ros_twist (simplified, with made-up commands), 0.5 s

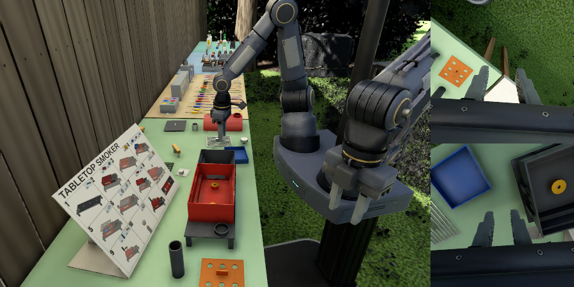R 361 -247 160, 0 1 -100, 54 84 0, 24. L 273 390 296, 0 0 -100, -34 94 0, 38. Base. Camera 618 729 675, -20 -85 -48, -97 23 -1

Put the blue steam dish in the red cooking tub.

right_twist: {linear: {x: -0.036, y: -0.077, z: -0.009}, angular: {x: 0.00, y: -0.01, z: 2.05}}
right_gripper: {position: 0.024}
left_twist: {linear: {x: 0.000, y: 0.000, z: 0.000}, angular: {x: 0.00, y: 0.00, z: 0.00}}
left_gripper: {position: 0.038}
cmd_vel: {linear: {x: 0.000, y: 0.000}, angular: {z: 0.000}}
